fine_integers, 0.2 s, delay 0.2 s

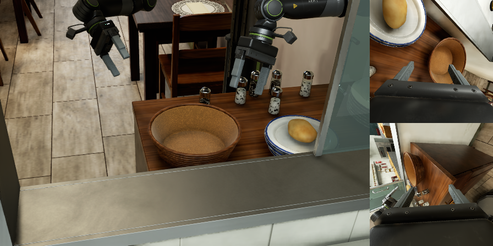R 600 143 122, -2 82 -57, 1 -57 -82, 90. L 443 510 157, 48 20 -86, 88 -12 46, 90. Camera 1257 1206 750, -54 -63 -56, -77 64 3
60021,14259,12194,-21825,-270,135,8951,44283,51009,15671,20862,19521,7478,9003

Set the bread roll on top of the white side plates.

60069,14285,12181,-21821,-286,141,8951,44280,51011,15930,20871,19501,7457,9003
